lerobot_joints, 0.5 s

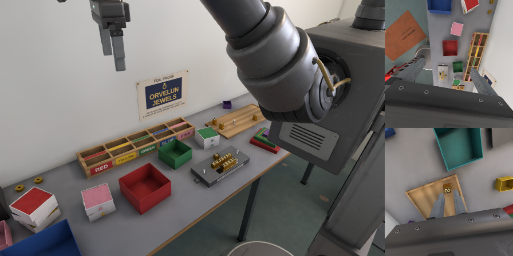R joints 86 60 -124 82 -53 3 -145, 466 -539 72, 0 1 -100, -98 19 0, 22. L joints 157 40 -144 104 -79 44 -151, 447 401 527, 0 0 -100, 96 -27 0, 110. Torso joints 844. Base. Camera -70 665 703, 57 -60 -55, -70 -71 4
{"right_j1.pos": 85.9, "right_j2.pos": 59.9, "right_j3.pos": -123.9, "right_j4.pos": 81.8, "right_j5.pos": -52.5, "right_j6.pos": 3.3, "right_j7.pos": -145.4, "right_grip.pos": 20, "left_j1.pos": 157.5, "left_j2.pos": 39.7, "left_j3.pos": -143.5, "left_j4.pos": 104.2, "left_j5.pos": -79.1, "left_j6.pos": 44.4, "left_j7.pos": -150.8, "left_grip.pos": 100, "t1.pos": 844.0, "forward.pos": 0.0, "left.pos": 0.0, "turn_left.pos": 0.0}

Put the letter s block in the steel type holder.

{"right_j1.pos": 85.0, "right_j2.pos": 59.7, "right_j3.pos": -124.1, "right_j4.pos": 79.7, "right_j5.pos": -51.5, "right_j6.pos": 3.9, "right_j7.pos": -146.8, "right_grip.pos": 20, "left_j1.pos": 157.4, "left_j2.pos": 39.6, "left_j3.pos": -143.5, "left_j4.pos": 104.2, "left_j5.pos": -79.1, "left_j6.pos": 44.4, "left_j7.pos": -150.7, "left_grip.pos": 100, "t1.pos": 844.0, "forward.pos": -0.1, "left.pos": 0.0, "turn_left.pos": 0.0}
